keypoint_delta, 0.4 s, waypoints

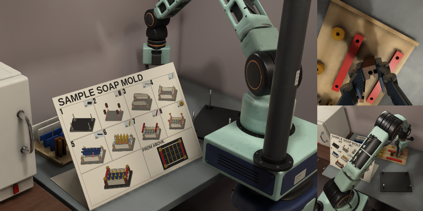R 10 739 1641, 0 100 0, 100 0 2, 23. Base. Camera 796, 1 43 90, 100 -3 0

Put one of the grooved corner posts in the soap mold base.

R500482500510500500490500500
